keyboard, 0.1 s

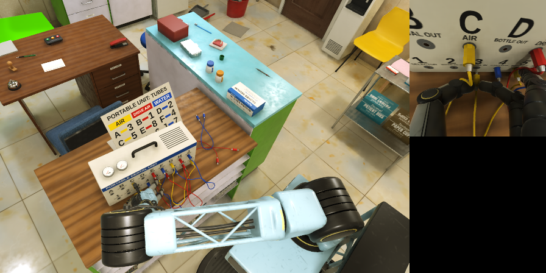R -194 1257 547, -24 74 62, 87 -12 48, 5, tips 0 -17 160, 30 95 176, 0 11 162, -30 96 176. Base. Camera 1303, 8 80 59, 100 -9 0

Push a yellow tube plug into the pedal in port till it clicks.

> a1 w2 x5
